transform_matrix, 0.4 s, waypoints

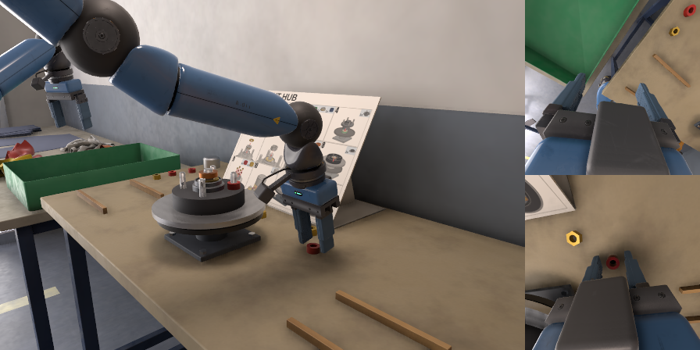R 643 -375 24, 20 1 -98, 0 -100 -1, 43. L 462 396 186, 14 7 -99, 43 -90 0, 94. Base. Camera 118 -850 341, 62 74 -26, 76 -65 -2
right matrix: 0.979 0.001 0.204 0.643 -0.001 -1.000 0.008 -0.375 0.204 -0.008 -0.979 0.024; gripper: 0.043
left matrix: 0.894 0.425 0.137 0.462 0.420 -0.905 0.070 0.396 0.154 -0.005 -0.988 0.186; gripper: 0.094
base: 0.000 0.000 0.000

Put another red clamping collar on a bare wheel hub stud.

right matrix: 0.977 0.001 0.212 0.643 0.000 -1.000 0.006 -0.375 0.212 -0.006 -0.977 0.017
left matrix: 0.894 0.426 0.137 0.461 0.420 -0.905 0.069 0.396 0.154 -0.005 -0.988 0.186
